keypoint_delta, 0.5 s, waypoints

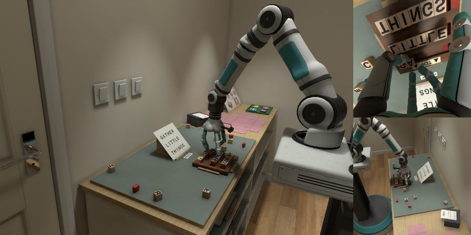R 190 488 1095, -3 100 -3, -98 -3 19, 35, tips 0 -26 147, 107 -35 133, 14 19 146, -15 23 147, -107 -35 134. Base. Camera 566, 1 30 96, 100 -3 0

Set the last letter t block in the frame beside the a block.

R500482500507501499493501502t500497500i505499496m503504501r498502500l495498496 B500500500
